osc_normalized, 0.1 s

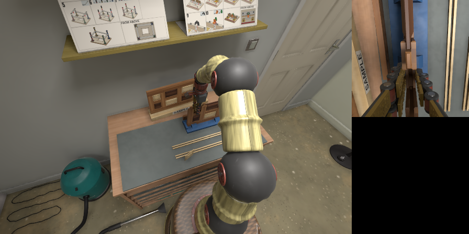R 600 -205 181, 0 -1 -100, -100 4 0, 17. Camera 48 161 947, 57 -22 -79, -36 -93 0

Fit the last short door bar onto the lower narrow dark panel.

[0.002, 0.004, -0.023, 0.000, 0.000, 0.000, 0.86]
